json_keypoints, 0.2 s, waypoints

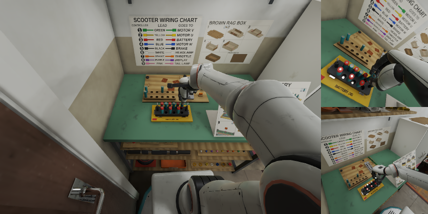R 526 -5 112, 0 -1 -100, 100 -5 0, 9, tips 21 53 177, 34 83 178, 9 83 178, -14 60 80, -31 59 73. Base. Camera 19 152 635, 66 -3 -75, -5 -100 0
{"arm": {"points": [526.6, -3.9, 232.3, 512.1, -4.3, 112.3, 540.9, -5.8, 112.3], "thumb": [21.3, 52.6, 176.5], "index": [33.5, 82.8, 178.1], "middle": [8.7, 82.6, 177.7], "ring": [-14.1, 60.4, 80.4], "little": [-31.4, 59.1, 72.8]}, "base": [0.0, 0.0, 0.000]}

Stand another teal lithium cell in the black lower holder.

{"arm": {"points": [526.1, -4.3, 215.2, 515.8, -4.5, 95.2, 535.8, -5.6, 95.2], "thumb": [21.3, 63.2, 172.8], "index": [32.6, 77.2, 176.3], "middle": [8.7, 76.4, 175.0], "ring": [-14.6, 60.5, 79.6], "little": [-30.2, 58.9, 72.6]}, "base": [-0.1, 0.1, 0.000]}
